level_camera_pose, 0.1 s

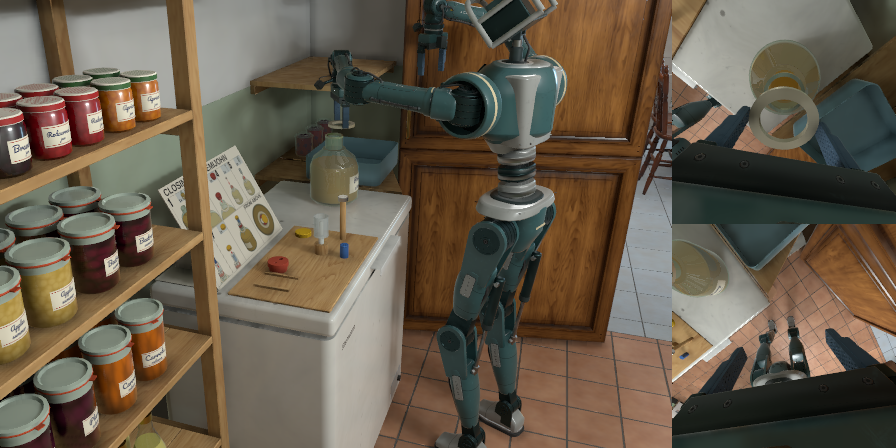R 329 374 2203, 0 100 0, 67 0 74, 110. L 20 538 2127, 1 100 -1, -27 1 96, 91. Base. Camera 817, 0 40 92, 100 0 0
R582593801500600500567500574110 L505634782501600499473501596091 B500500500

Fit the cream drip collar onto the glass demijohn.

L505635781501600499473501596084
